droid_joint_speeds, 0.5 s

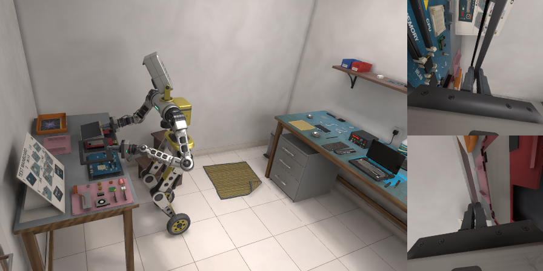R joints 16 33 -47 132 -33 -73 152, 474 -150 101, 98 -6 -17, -17 2 -99, 5. L joints -1 48 -21 129 -16 -21 149, 476 175 118, 92 -40 0, 0 0 100, 9. Torso joints 367. Base. Camera 706 1694 1050, -45 -76 -47, -88 46 10

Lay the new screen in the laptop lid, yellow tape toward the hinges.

[-0.28, 0.02, -0.05, 0.01, -0.30, 0.09, 0.13, 0.96, 0.00, 0.00, 0.00, 0.00, 0.00, 0.00, 0.00, 1.00, 0.002, 0.000, 0.000, 0.000]
